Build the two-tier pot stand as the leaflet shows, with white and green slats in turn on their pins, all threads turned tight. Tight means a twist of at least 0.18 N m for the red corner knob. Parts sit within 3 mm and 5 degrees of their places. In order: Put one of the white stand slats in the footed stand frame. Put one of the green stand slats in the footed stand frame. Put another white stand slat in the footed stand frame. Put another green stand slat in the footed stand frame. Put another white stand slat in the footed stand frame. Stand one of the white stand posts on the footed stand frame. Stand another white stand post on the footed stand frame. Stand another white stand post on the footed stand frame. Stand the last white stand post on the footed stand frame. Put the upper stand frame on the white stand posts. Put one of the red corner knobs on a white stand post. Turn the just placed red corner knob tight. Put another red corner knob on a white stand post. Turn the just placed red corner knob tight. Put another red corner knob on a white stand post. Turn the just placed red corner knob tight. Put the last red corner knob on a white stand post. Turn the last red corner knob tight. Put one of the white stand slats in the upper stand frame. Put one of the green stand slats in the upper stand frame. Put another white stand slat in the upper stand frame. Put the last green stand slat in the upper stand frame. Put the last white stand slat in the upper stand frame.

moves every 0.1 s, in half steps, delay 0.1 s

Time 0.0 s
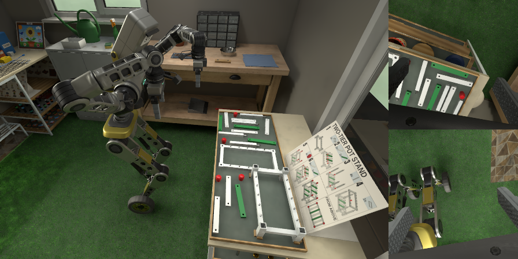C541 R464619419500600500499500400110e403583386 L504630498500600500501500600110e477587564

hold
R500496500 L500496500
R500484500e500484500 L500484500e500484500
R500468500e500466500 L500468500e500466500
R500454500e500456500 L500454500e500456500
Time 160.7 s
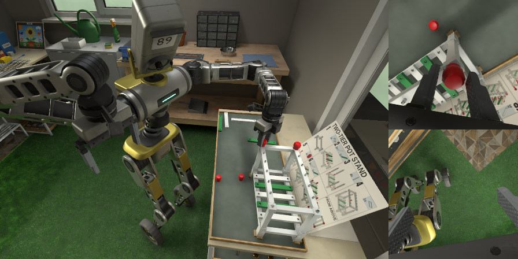C541 R452594333500600500438500421110e383558345 L571649400500600500576500565035e572602472

L500500500500384500500
L500500500500386500500
Re500502500 L500500500500402500500e500496502
L500500500500480500500
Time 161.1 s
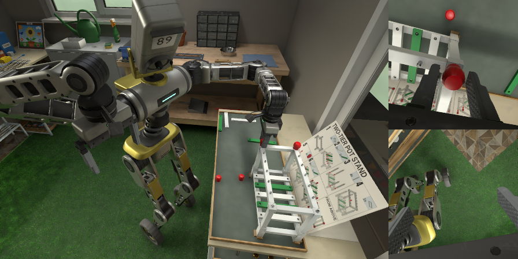C541 R452594333500600500438500421110e383558345 L571650400500600500501500600035e572602471

L500500500500566500465
L500500500500608500500
L500500500500614500500
Re500502500 L500500500500614500500e500498502
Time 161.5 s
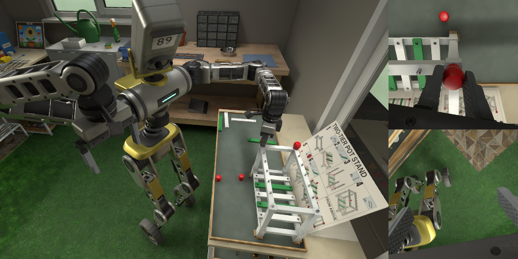C541 R452594333500600500438500421110e383558345 L571650400500600500545500589026e572602471

L500500500500616500500
L500500500500616500500
L500500500500614500500
L500500500500614500500e500500498
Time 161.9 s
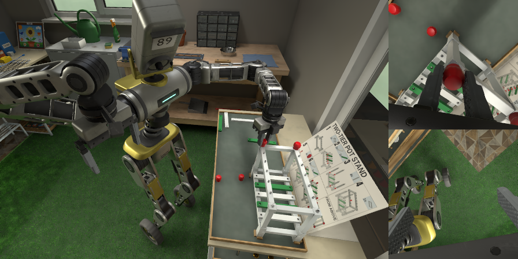C541 R452594333500600500438500421110e383558345 L571650400500600500597500524026e572603472

L500500500500616500500
L500500500500616500500
L500500500500614500500e500498498
L500500500500614500500
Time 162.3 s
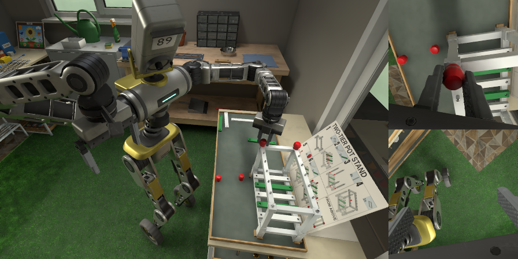C541 R452594333500600500438500421110e383558345 L571650400500600500582500443026e572603472

L500500500500614500500
L500500500500616500500
Re500502500 L500500500500616500500e500496500
L500500500500614500500
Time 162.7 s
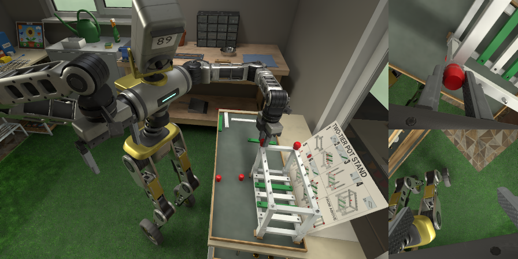C541 R452594333500600500438500421110e383558344 L571650400500600500510500401026e572604471

L500500500500614500500
L500500500500616500500
L500500500500616500500
Re500502500 L500500500500614500500e500496502
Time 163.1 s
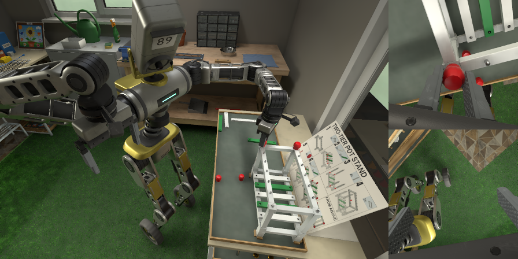C541 R452594333500600500438500421110e383558344 L571650400500600500432500427026e572604471

L500500500500606500500
L500500500500568500500
hold
hold
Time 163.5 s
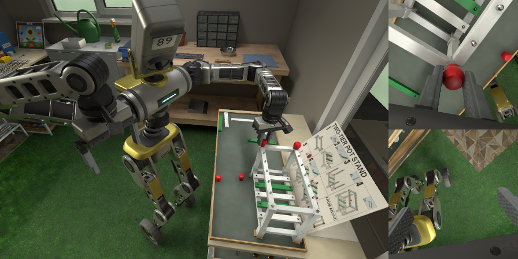C541 R452594333500600500438500421110e383558344 L571650400500600500402500480026e572604471

L500500500500500500500
hold
L500500500500492500510
L500500500500452500509
L500500500500410500500
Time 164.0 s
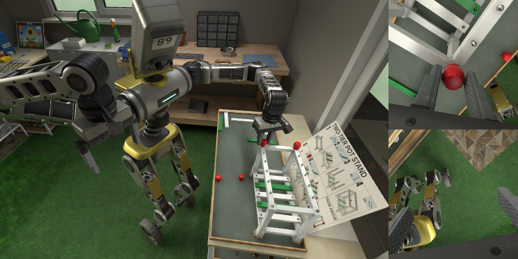C541 R452594333500600500438500421110e383558344 L571650400500600500403500474036e572604471

L500500500500390500500e498494502
L500500500500386500500
L500500500500384500500
L500500500500384500500
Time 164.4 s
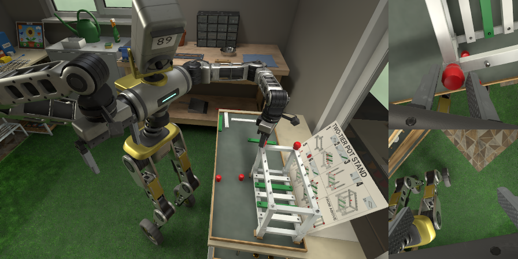C541 R452594333500600500438500421110e383558344 L571650400500600500452500412035e572603472

Re500502500 L500500500500386500500e500496500
L500500500500386500500
L500500500500386500500
L500500500500386500500
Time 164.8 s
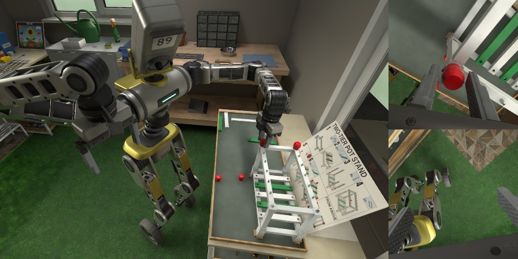C541 R452594333500600500438500421110e383558344 L571650400500600499535500406035e572603472

L500500500502384500500e500498498
L500500500502384500500
L500500500500386500500
L500500500500386500500e498496504
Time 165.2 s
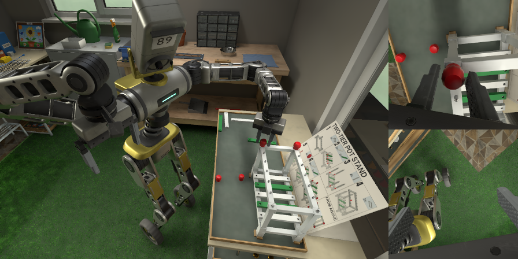C541 R452594333500600500438500421110e383558344 L571650400500600500594500466035e572603471

L500500500500386500500
L500500500500384500500
L500500500500384500500
L500500500500386500500e500494500
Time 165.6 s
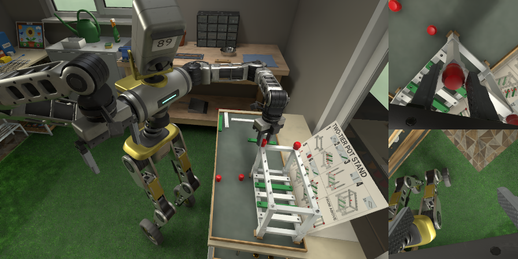C541 R452594333500600500438500421110e384559345 L571650400500600500587500549035e572603471

L500500500500386500500
L500500500500386500500
L500502500500386500500
L500500500500400500500e500498500
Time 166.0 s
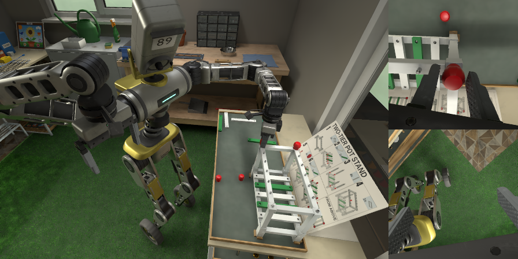C541 R452594333500600500438500421110e383558344 L571650400500600500521500598035e572602471

L500500500500480500500
L500500500498566500465
Re500502500 L500500500500606500500e500498502
L500500500500614500500
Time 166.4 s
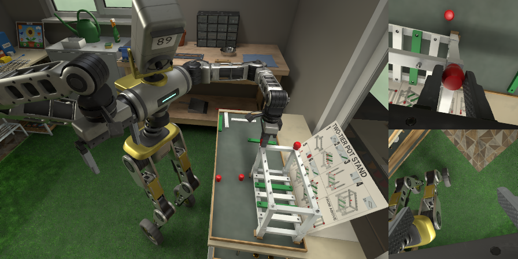C541 R452594333500600500438500421110e383558344 L571650400500600500525500597027e572603472

L500500500500616500500
L500500500500616500500
L500500500500614500500e500500498
L500500500500614500500
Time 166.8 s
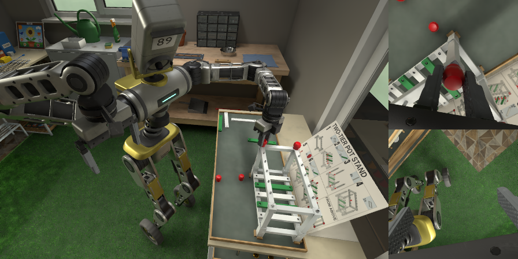C541 R452594333500600500438500421110e383558344 L571650400500600500589500545026e572603472

L500500500500616500500
L500500500500616500500e500500498
L500500500500614500500
L500500500500614500500
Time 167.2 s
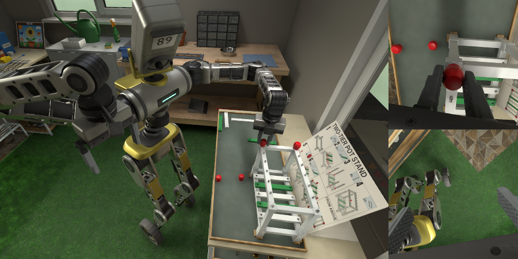C541 R452594333500600500438500421110e383558344 L571650400499600500592501462026e572603472

Re500502500 L500500500500614500500e500498500
L500500500500616500500
L500500500498616500500
L500500500498614500500
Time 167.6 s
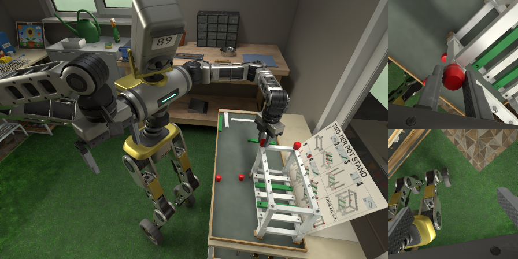C541 R452594333500600500438500421110e383558344 L571650400500600500531500405026e572603471

Re500502500 L500500500500614500500e500496500
L500500498500616500500
L500500500500616500500
L500500500498614500500
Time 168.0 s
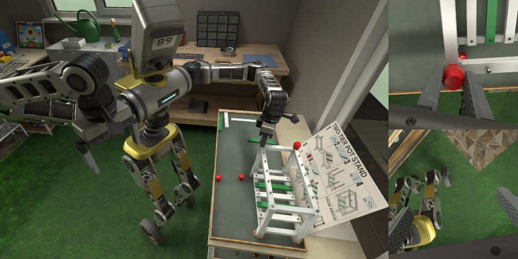C541 R452594333500600500438500421110e383559344 L571650400500600501449500414026e572603471

L500500500498614500500e498498504
Re500496506 L500500500500606500500
L500500500500568500500
hold
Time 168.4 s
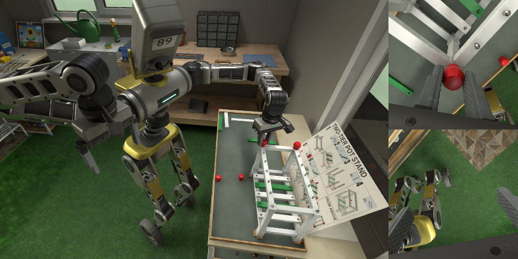C541 R452594333500600500438500421110e383558345 L571650400500600500403500475026e572603471

L500500500500504500500
hold
L500500500500492500510
L500500500500452500509
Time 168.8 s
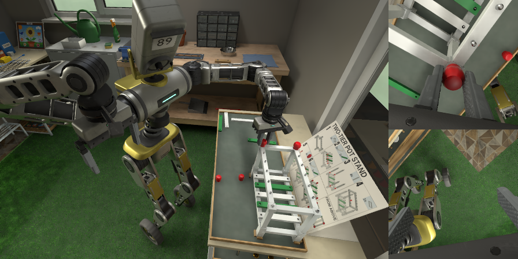C541 R452594333500600500438500421110e383558345 L571650400500600500402500479026e572603471

L500500500500410500500
L500500500500390500500
L500500500500386500500e500496500
L500500500500384500500
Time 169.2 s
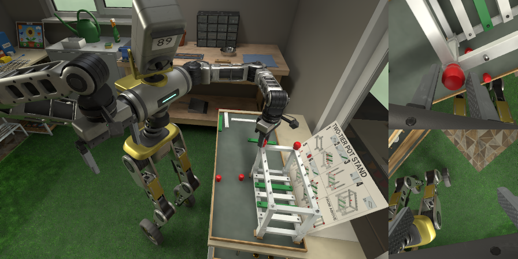C541 R452594333500600500438500421110e383558345 L571650400500600500435500424035e572604471

L500500500500384500500
Re500502500 L500500500500386500500e500496500
L500500500500386500500
L500500500500386500500
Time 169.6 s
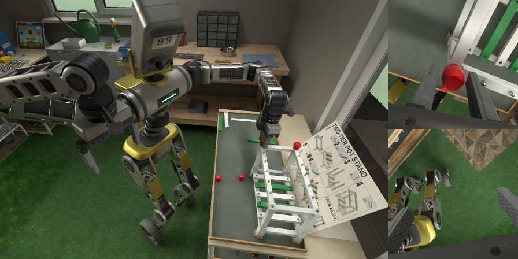C541 R452594333500600500438500421110e383558345 L571650400500600500515500401035e572603472

L500500500500386500500
L500500500500386500500e500496500
L500500500502384500500
L500500500500384500500
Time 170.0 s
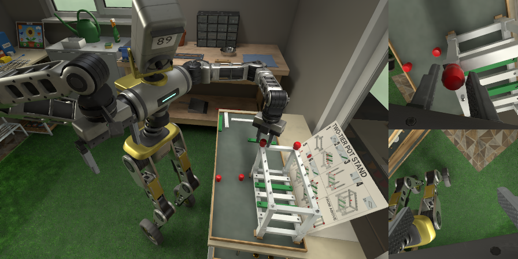C541 R452594333500600500438500421110e383558345 L571650400500600500584500446035e572603472

L500500500500386500500
Re500502500 L500500500500386500500e500494500
L500500500500386500500
L500500500500386500500
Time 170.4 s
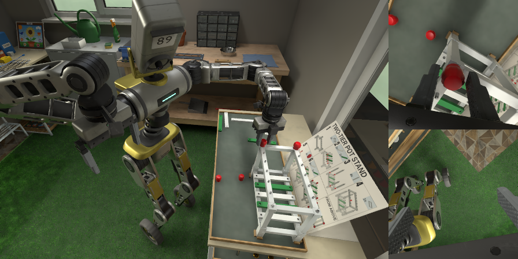C541 R452594333500600500438500421110e383558345 L571650400500600500596500529035e572603472

L500500500500386500500
Re500502500 L500500500500384500500e500496500
L500500500500384500500
L500500500500386500500
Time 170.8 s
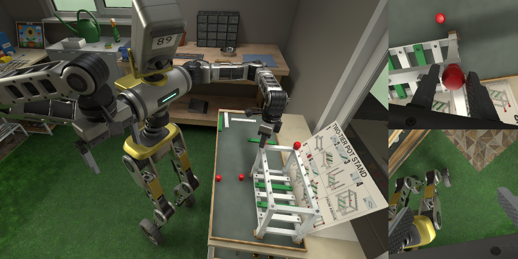C541 R452594333500600500438500421110e383558345 L571650400500600500541500591035e572603472

L500500500500402500500
Re500502500 L500500500500480500500e500496502
L500500500500566500465
L500500500500606500500
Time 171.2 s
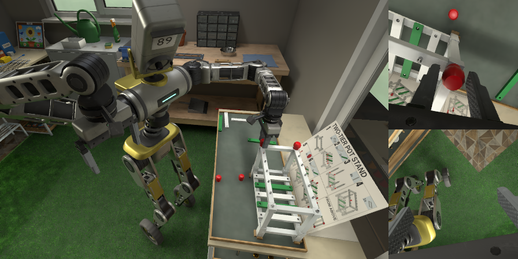C541 R452594333500600500438500421110e383558345 L571650400500600500505500600035e572602471

L500500500500614500500
L500500500500616500500e500500500
L500500500500616500500
L500500500500614500500
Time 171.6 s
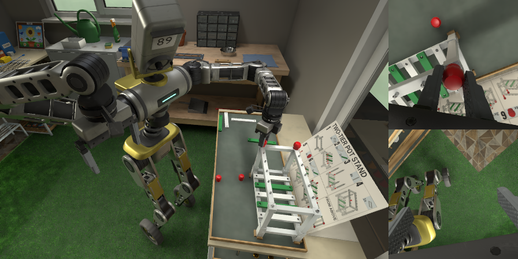C541 R452594333500600500438500421110e383558345 L571650400500600500578500563026e572603472

Re500502500 L500500500500614500500e500498500
L500500500500616500500
L500500500500616500500
L500500500500614500500
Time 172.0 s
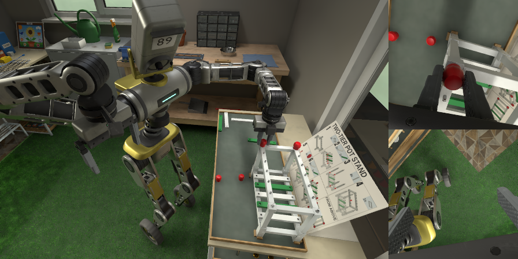C541 R452594333500600500438500421110e383558344 L571650400500600500598500482026e572603472

L500500500500614500500e500498498
L500500500500614500500
L500500500500616500500
L500500500500616500500
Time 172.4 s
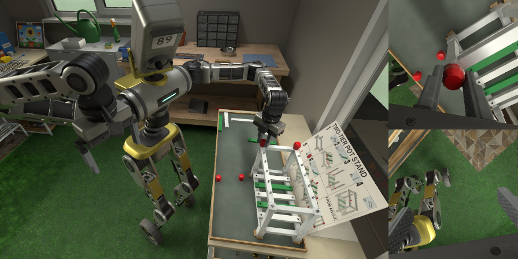C541 R452594333500600500438500421110e383558344 L571650400500600500551500414026e572603472

Re500502500 L500500500500614500500e500496500
L500500500500614498500
L500500500500614498500
L500500500500616500500
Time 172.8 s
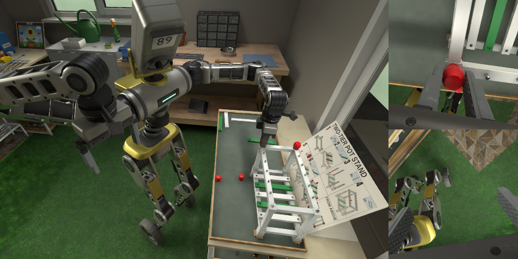C541 R452594333500600500438500421110e383558344 L571650400500600500469500405026e572603472

L500500500500616500500
Re500502500 L500500500500614500500e500496500
L500500500500606500500
L500500500500568500500
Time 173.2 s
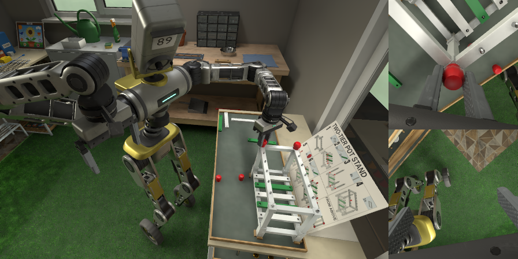C541 R452594333500600500438500421110e383558344 L571650400500600500408500461026e572604472

hold
L500500500500504500500
hold
hold
L500500500500452498510
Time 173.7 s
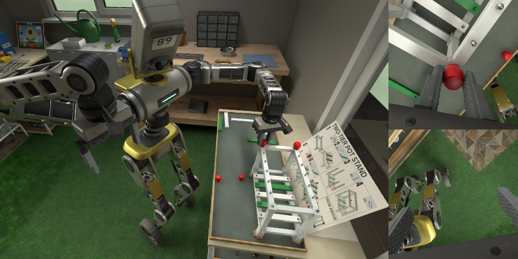C541 R452594333500600500438500421110e383558344 L571650400500600500402500480026e572604472

L500500500500404498508
L500500500500386500500e502498500
L500500500500386500500
L500500500500386500500
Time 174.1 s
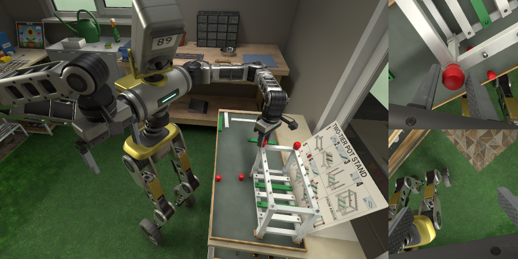C541 R452594333500600500438500421110e383558344 L571650400500600500427500431034e572604472

Re500502500 L500500500500386500500e500496500
L500500500500386500500
L500500500500384500500
L500500500500384500500e500498498
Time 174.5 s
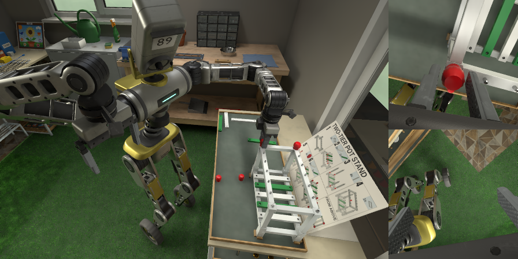C541 R452594333500600500438500421110e383559344 L571650400500600500504500400034e572603472

L500500500500386500500
L500500500500386500500
Re500502500 L500500500500386500500e500496500
L500500500500384500500
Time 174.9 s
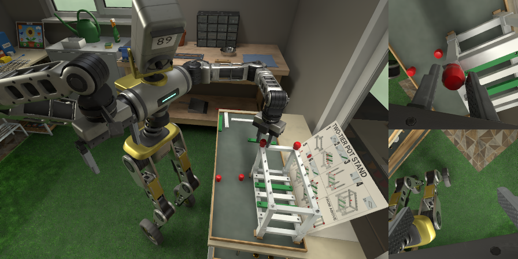C541 R452594333500600500438500421110e383558344 L571650400500600500578500438034e572604472

L500500500500384500500
L500500500500386500500
L500500500500386500500e500496500
Re500496506 L500500500500386500500
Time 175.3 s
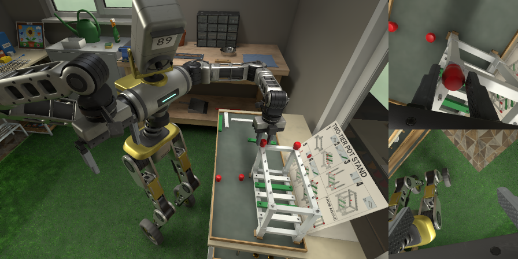C541 R452594333500600500438500421110e383558344 L571650400500600500598500518034e572603472

L500500500500386500500
L500500500500384500500e500498498
L500500500500384500500
L500500500500386500500
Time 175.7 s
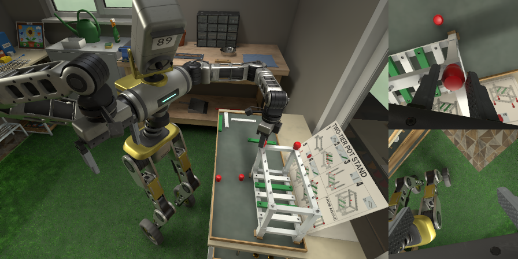C541 R452594333500600500438500421110e383558345 L571650400500600500550500586034e572603472

Re500502500 L500500500500402500500e500496502
L500500500498480500500
L500500500500564500465
L500500500500606500500
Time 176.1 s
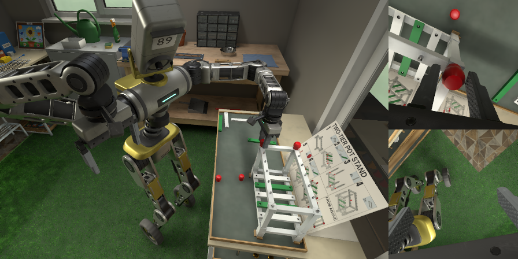C541 R452594333500600500438500421110e383558345 L571650400500600500496500600034e572602472

L500500500500616500500
Re500502500 L500500500500616500500e500496500
L500500500500614500500
L500500500500614500500
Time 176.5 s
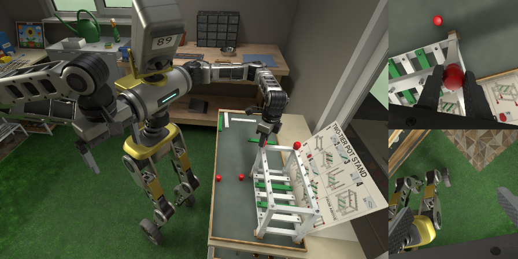C541 R452594333500600500438500421110e383558345 L571650400500600500571500571026e572603472

L500500500500616500500
L500500500500616500500e500500496
L500500500500614500500
L500500500500614500500
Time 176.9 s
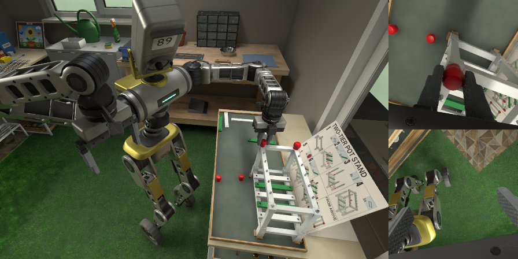C541 R452594333500600500438500421110e383558345 L571650400500600500600500493026e572603472

L500500500500616500500e500498496
L500500498500616500500
L500500498500616500500
L500500500500618498500
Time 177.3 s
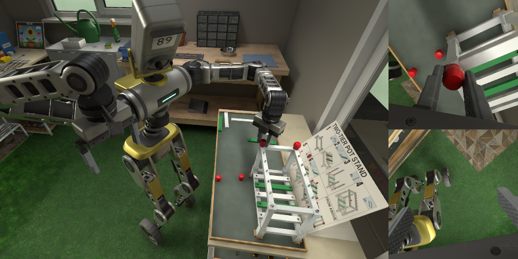C541 R452594333500600500438500421110e383558345 L571650400500600500561500421027e572603472

Re500502500 L502500500500618498500e500496500
L502500500500618500500
L500500498500618500500
L500500498500616500500
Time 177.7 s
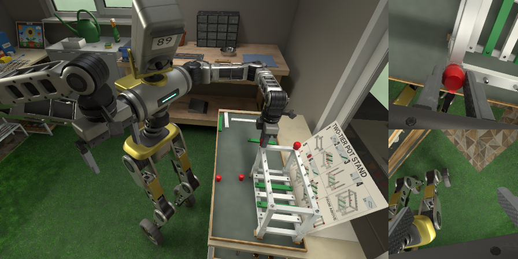C541 R452594333500600500438500421110e383558345 L571651400500600500480500402027e572603472

L500500498500618500500e502500500
L500500500500618500500
L498500500500610500500
L498500500500570500500
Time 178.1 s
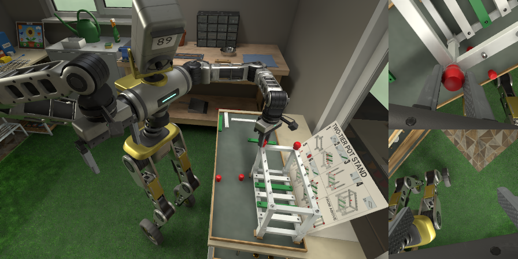C541 R452594333500600500438500421110e383558345 L571650400500600500413500450028e572604471

L500500500500526500500
L500500500500508500500
hold
hold
